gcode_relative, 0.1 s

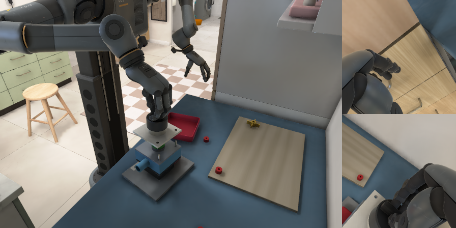R 464 -401 235, 0 0 -100, 99 -15 0, 7, tips 17 35 123, 25 59 125, 6 57 124, -13 55 121. L 345 235 47, 1 0 -100, -100 0 -1, 96, tips 17 13 122, 29 -106 123, 6 -107 125, -18 -107 121. Camera 727 -861 580, -36 75 -56, 90 44 1

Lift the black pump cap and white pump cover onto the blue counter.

T1 G91 G1 X6.4 Y-12.0 Z2.4 A0.0 B0.0 C0.0 S0.0
T1 M100 (thumb) 0.2 1.3 -0.9
